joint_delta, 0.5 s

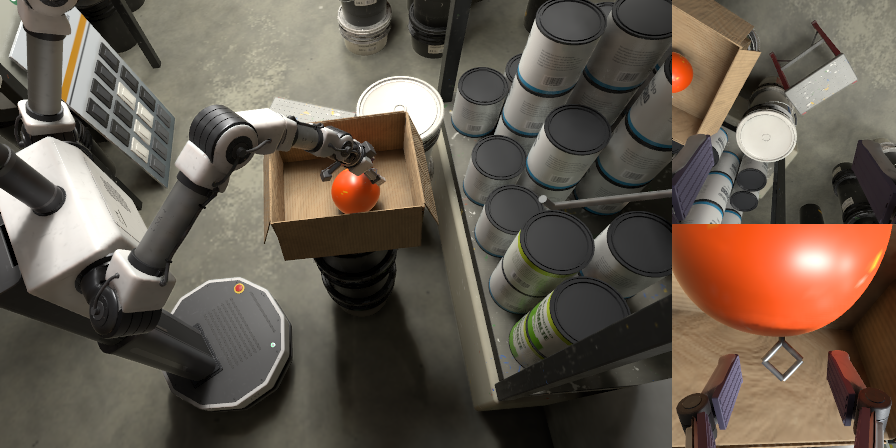R joints 123 -14 83 -8 -13 33, 722 -155 1094, 46 -5 -89, 21 98 5, 63. L joints 151 0 38 0 -112 0, 565 249 1575, 0 0 -100, 0 100 0, 96. Torso joints 826. Camera 350 -704 2125, 17 41 -89, 83 -55 -10

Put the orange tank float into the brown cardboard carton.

R600500498593401406533 L499500498500499500500
